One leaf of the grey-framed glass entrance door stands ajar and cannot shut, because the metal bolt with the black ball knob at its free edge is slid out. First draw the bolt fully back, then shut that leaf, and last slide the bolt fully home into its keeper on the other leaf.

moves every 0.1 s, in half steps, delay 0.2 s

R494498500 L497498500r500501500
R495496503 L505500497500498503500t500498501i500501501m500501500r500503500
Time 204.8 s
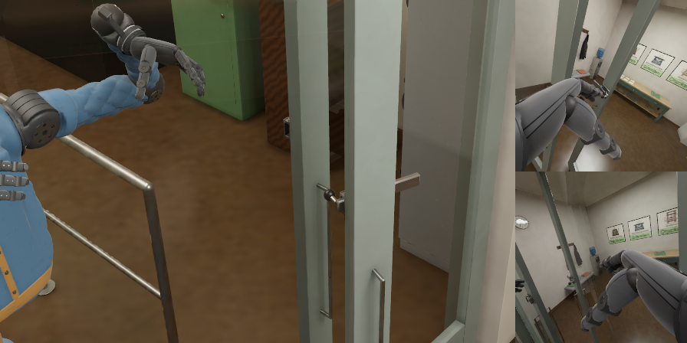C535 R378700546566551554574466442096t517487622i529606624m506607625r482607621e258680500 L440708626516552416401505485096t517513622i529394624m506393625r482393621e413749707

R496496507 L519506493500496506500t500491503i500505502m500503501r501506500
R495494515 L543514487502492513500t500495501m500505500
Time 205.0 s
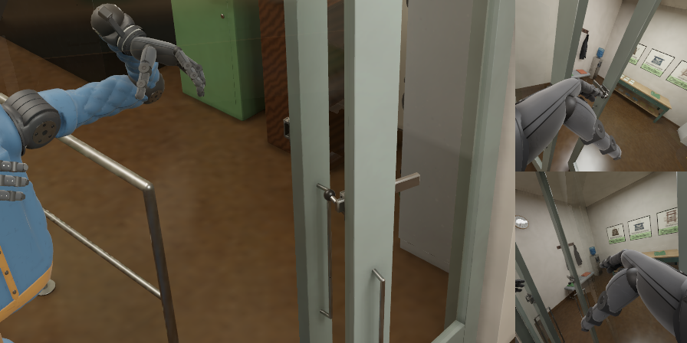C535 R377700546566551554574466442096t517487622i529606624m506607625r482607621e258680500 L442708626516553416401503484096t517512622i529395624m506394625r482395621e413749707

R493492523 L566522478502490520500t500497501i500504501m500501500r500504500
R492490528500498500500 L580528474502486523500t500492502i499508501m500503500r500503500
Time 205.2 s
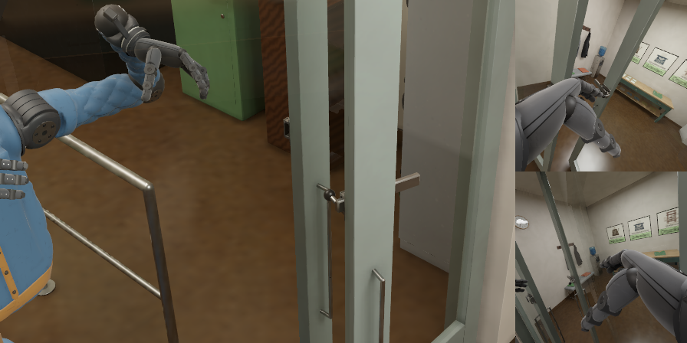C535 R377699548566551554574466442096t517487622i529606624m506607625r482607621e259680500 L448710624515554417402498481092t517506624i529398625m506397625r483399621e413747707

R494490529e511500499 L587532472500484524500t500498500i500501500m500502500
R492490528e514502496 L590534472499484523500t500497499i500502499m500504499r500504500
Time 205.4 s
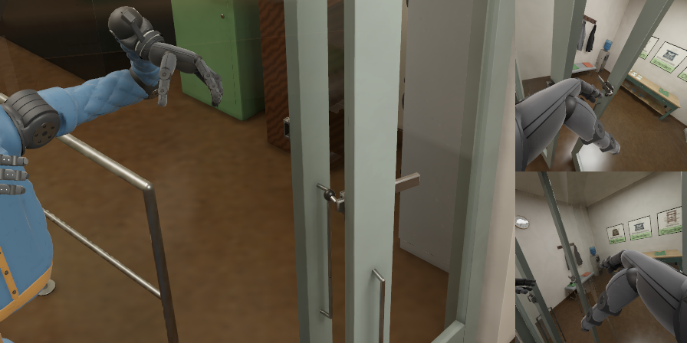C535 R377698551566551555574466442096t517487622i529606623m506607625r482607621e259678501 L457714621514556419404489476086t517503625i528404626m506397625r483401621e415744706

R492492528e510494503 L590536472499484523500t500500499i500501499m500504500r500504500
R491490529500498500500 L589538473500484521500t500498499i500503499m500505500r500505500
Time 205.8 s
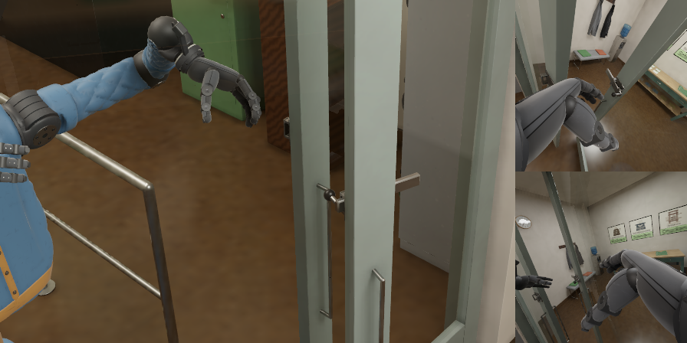C535 R376697557565552555575467443096t517487622i529606623m506607625r482607621e261677502 L478723615513559420410472465080t517501624i528405625m506403625r483406621e418734703

R491490529502498501500e515498497 L587542472497484521500t500495500i500505500m500505500
R492490528e520502496 L586544473497484521500t500495500i500505500m500505500r500505500
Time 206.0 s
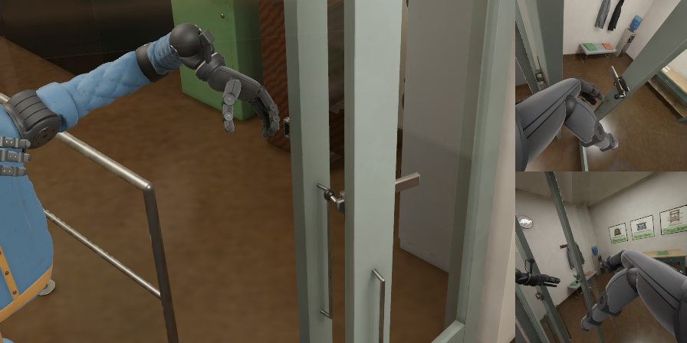C535 R376696560566552555575466443096t517487622i529606623m506607625r482607621e262676504 L486727612512559420414466462076t517499624i528408625m506405624r483408621e421728699

R494490526e515494505 L586544473496482520500t500496500i500504500m500505500
R492490528e508488512 L580544477494482519500t500495500i500505500m500505500r500505500
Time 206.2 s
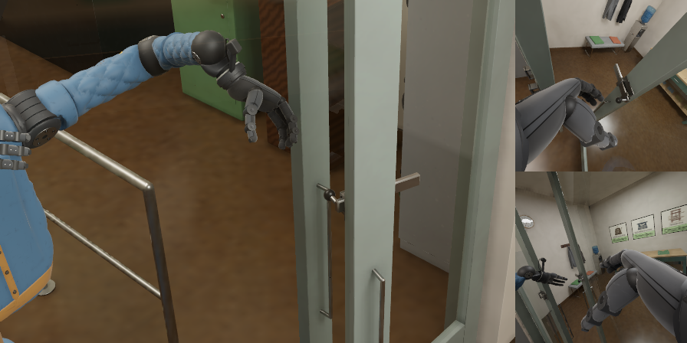C535 R376695563565552556575468443096t517487622i529606623m506607625r482607621e264676503 L498734609512559420421457456069t517495624i527412625m506409625r484411621e424722695

R491492526501498498500e508488512 L571540482494484519500m500505500r500504500
R492494522 L556532487495488515500t500496500i500505500m500505500r500505500
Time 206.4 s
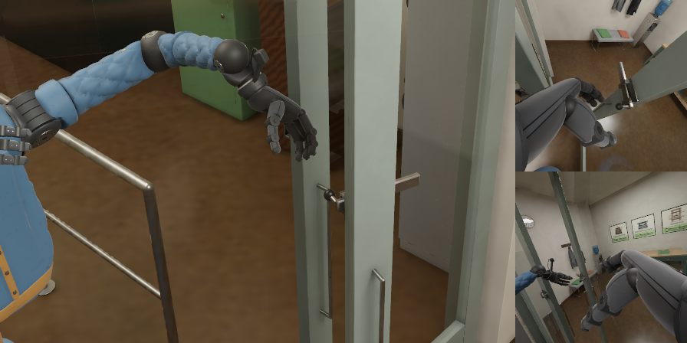C535 R375694566565552556575467443096t517487622i529606624m506607625r482607621e265675505 L505738607512559420426452453065t517494624i527414625m506412625r484413621e427717688

R493494515 L536520489497492510500t500496500m500505500
L516510493t500493500i500504500m500502500
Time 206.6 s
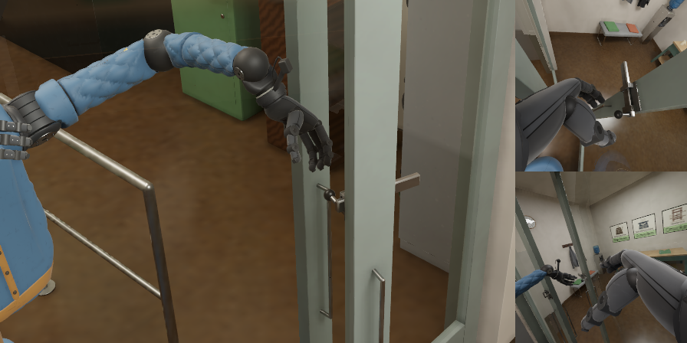C535 R375694569565551557576467443096t517487622i529606623m506607625r482607621e266673506 L513743605512558420432446451058t517491624i527417625m506416625r484417621e429714682

L503500497499498502500t500485499i499508500m500504500
R494496500 Lt500498500i500502500m500501500
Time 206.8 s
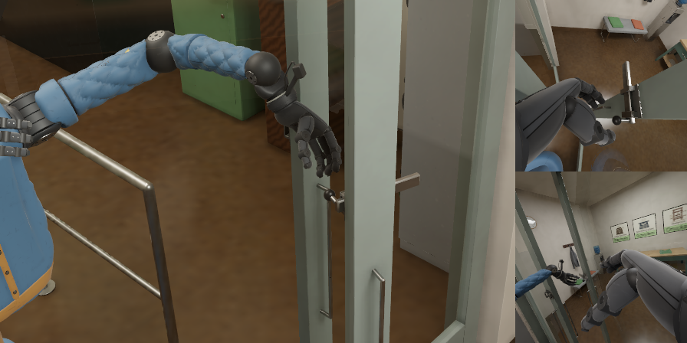C535 R375694569565551557576467443096t517487622i529606623m506607625r482607621e266673506 L514744604512558419433444450054t517488624i527418625m506417625r484418621e431714679

Lt499504500i500498500
hold
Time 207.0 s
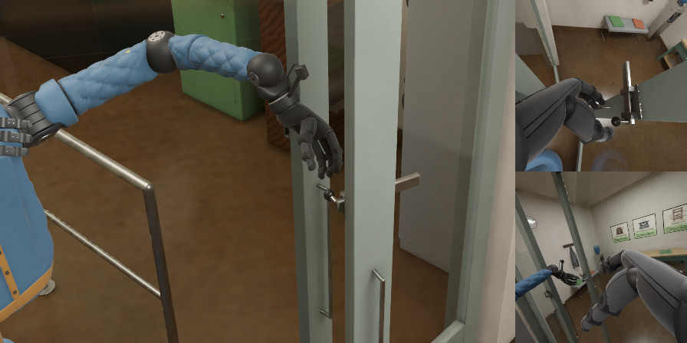C535 R375694569565551557576467443096t517487622i529606623m506607625r482607621e266673506 L514744604512558419434444450043t517481623i526423625m506419625r484418621e431714679

Lt500504500
hold
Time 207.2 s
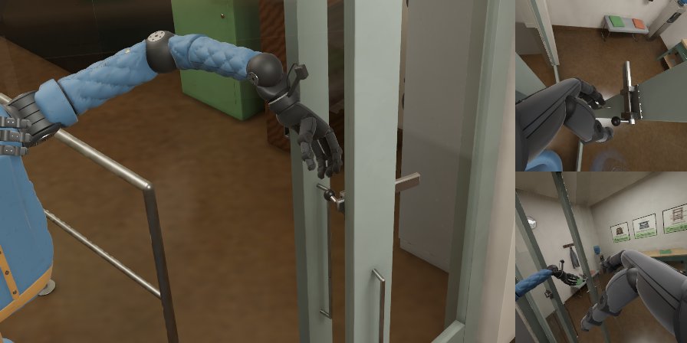C535 R375693569565551557576467443096t517487622i529606623m506607625r482607621e266673506 L514744604512558419434444450051t517486624i527420625m506418625r484418621e431714679

R493498499 L494492500
L492492501
hold
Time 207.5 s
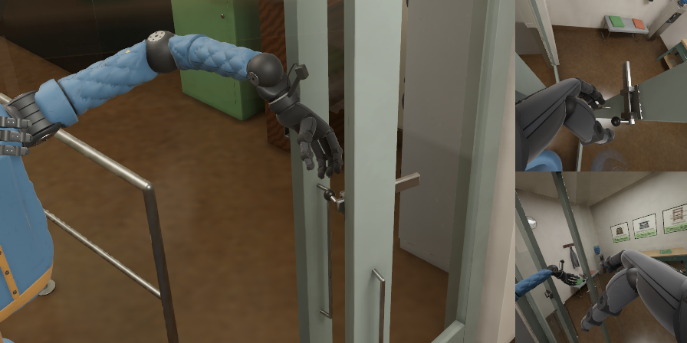C535 R375694569565551557576467443096t517487622i529606623m506607625r482607621e266673506 L515744604512558419434444450053t517488624i527419625m506418625r484418621e431714679

R494496500
hold
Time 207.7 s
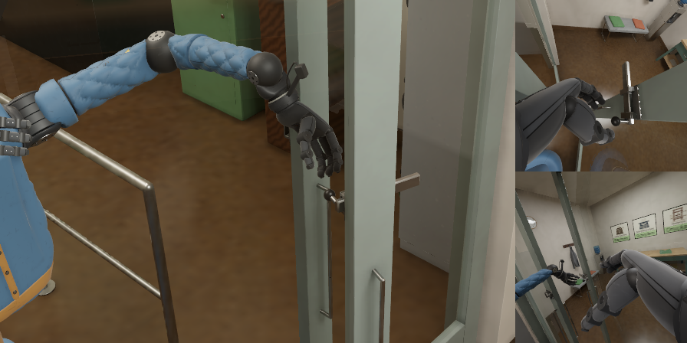C535 R374694569565551557576467443096t517487622i529606623m506607625r482607621e265673506 L514743604512558419434444450053t517488624i527419625m506418625r484418621e431714680

Lt500498500i500502500m500502500r500502500
L498502493t500497500m500501500r500504500
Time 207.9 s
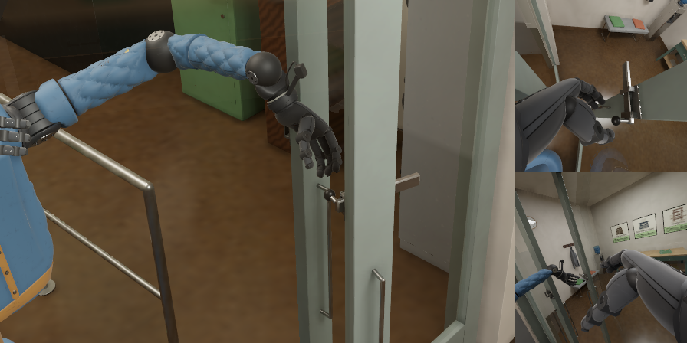C535 R374693569565551557576467443096t517487622i529606623m506607625r482607621e265673506 L514743604512558419434444450053t517488624i527419625m506418625r484418621e431714680

L501510483t500491500i500505500m500502500r501506500e509506484
L505518473t500497500i500503500m500504500r500503500
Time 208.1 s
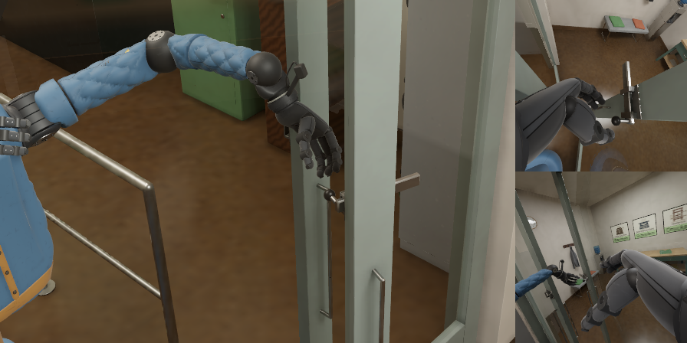C535 R375693569565551557576467443096t517487622i529606623m506607625r482607621e265673506 L514744604512558419434444450050t517487624i527420625m506419625r484420621e431714679

L508526462t500496500i500503500m500502500r500505500
L508528460t501489498i499507499m500505499r500504500e510486461
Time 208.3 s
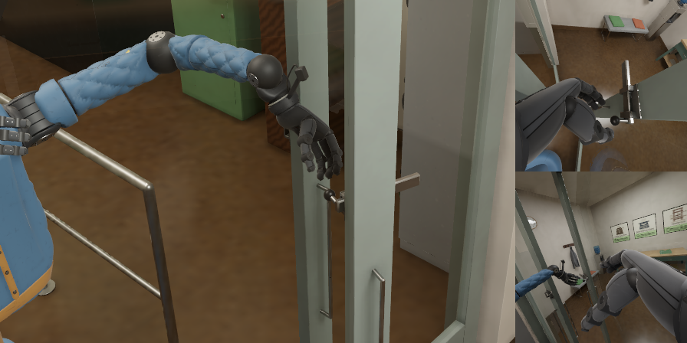C535 R374693569565551557576467443096t517487622i529606624m506607625r482607621e265673506 L515746601512558419434444450044t517482624i526423625m506421625r485423621e432714677

L507526464t500498500i500504500m500504500e507482461
L502514473t500497500i500504500m500505500r500504500
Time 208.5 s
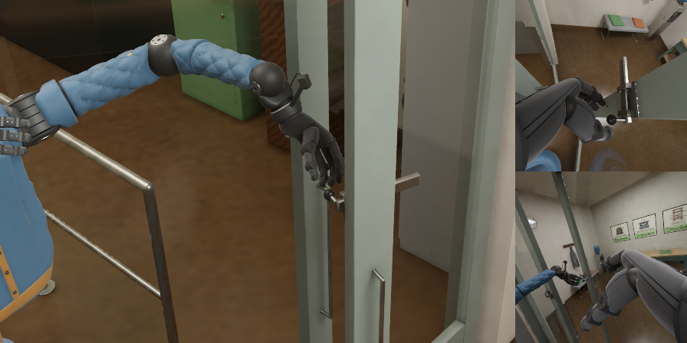C535 R375693569565551557576467443096t517487622i529606623m506607625r482607621e265673506 L516749597512558419434444450042t517481624i526424625m506422625r485425621e433713672

L499510483i500502501m500504501
L498504493t499500500i500501500m500501500r500503500
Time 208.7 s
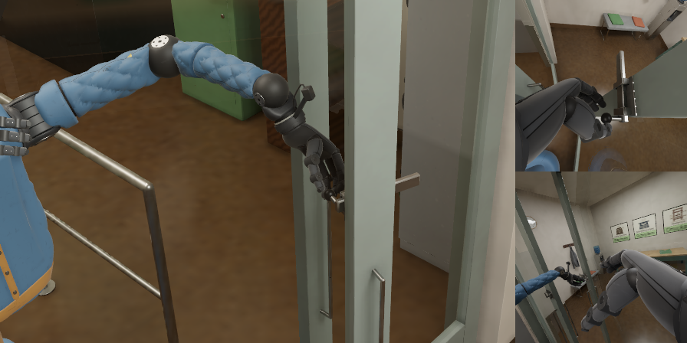C535 R375693569565551557576467443096t517487622i529606623m506607625r482607621e265673506 L518752593512558419434444450034t517477623i526428624m506426624r485427621e434712669

Lt500492498i500505499m500502499
Lt500501500i500502500m500501500
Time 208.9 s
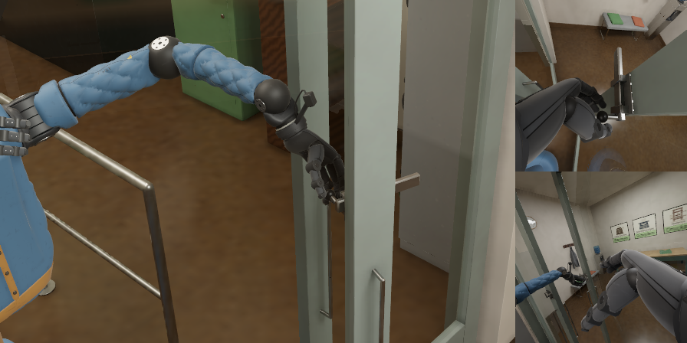C535 R374693569565551557576467443096t517487622i529606623m506607625r482607621e265673506 L518753592512558419434444450032t517477623i526429625m506428625r485429621e434712668

Lt500495499i500504499m500503499r500505500
Lt501489498i499507499m500504499
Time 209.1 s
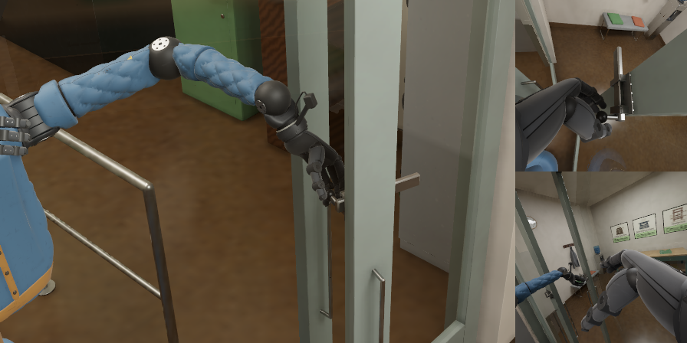C535 R375693569565551557576467443096t517487622i529606623m506607625r482607621e265673506 L518753592512558419434444450027t517474623i525432624m506429624r485430621e434712668

Lt502478494i499512497m500507498r500504500
Lt503477492i499512496m500507498r500502500
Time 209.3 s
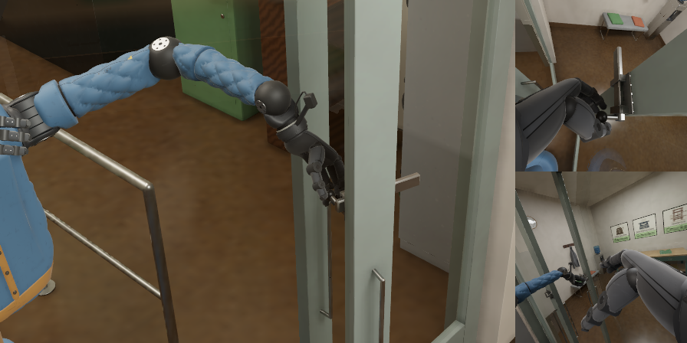C535 R374693569565551557576467443096t517487622i529606623m506607625r482607621e265673506 L518753592512558419434444450025t517473623i525433624m506430624r486433621e434712668

L497498503t503478492i499512496m500507499r500502500
Li499513496r500503500
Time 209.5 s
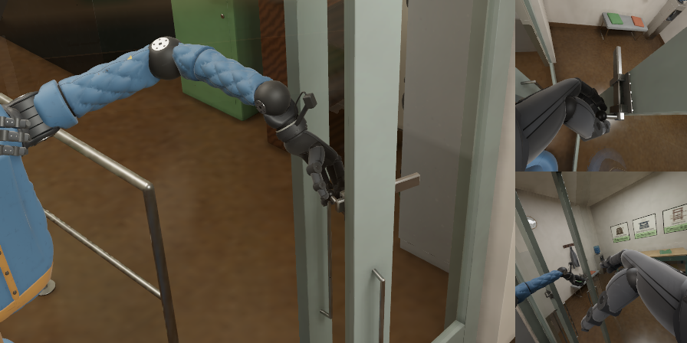C535 R374693569565551557576467443096t517487622i529606624m506607625r482607621e265673506 L517752591512558419434444450015t517467622i525437623m506435623r486435621e434712668

Lt503480493m500506499r500503500
Lt503479492i499514495m500506498r500503500
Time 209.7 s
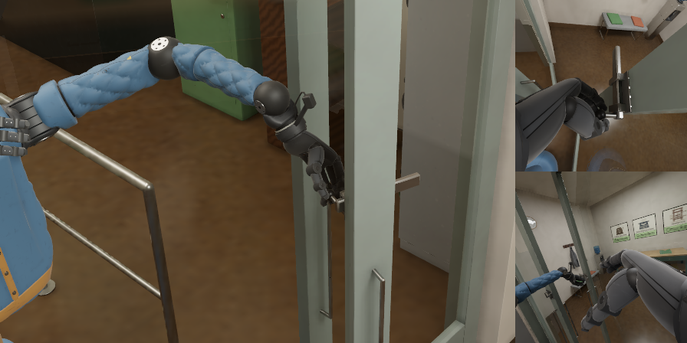C535 R374693569565551557576467443096t517487622i529606623m506607625r482607621e265673506 L517752591512558419434444450014t517467622i525437623m506436623r486437621e434712668

Lt503478492i499515495m500507498r500503500
Lt504477492
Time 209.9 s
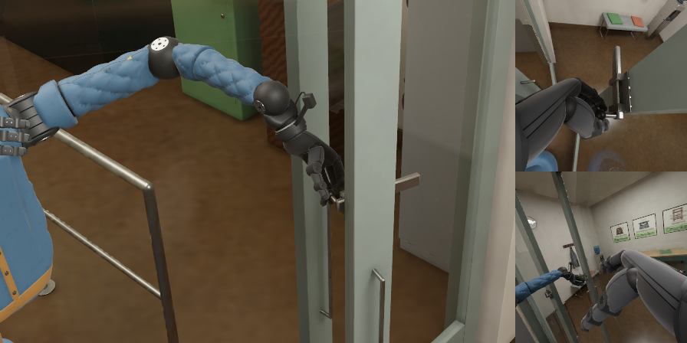C535 R374693569565551557576467443096t517487622i529606623m506607625r482607621e265673506 L518752591512558419434444450014t516467622i525438624m506436623r486439621e434712668

L489500501
L477498493
L457498482
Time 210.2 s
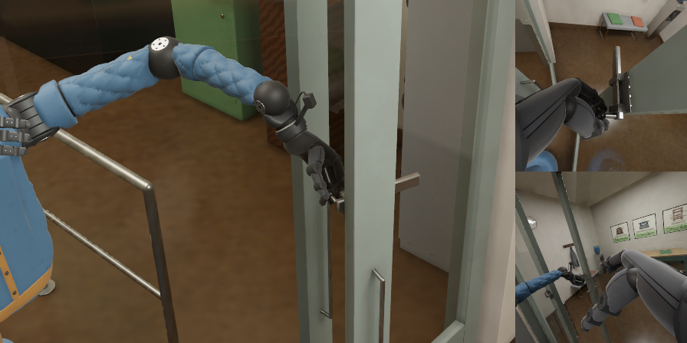C535 R374693569565551557576467443096t517487622i529606623m506607625r482607621e265673506 L517752591512558419434444450013t516467622i525438624m506436624r486440621e434712668

L441498476
L433494474t501484494i499518494m500508497r500502500
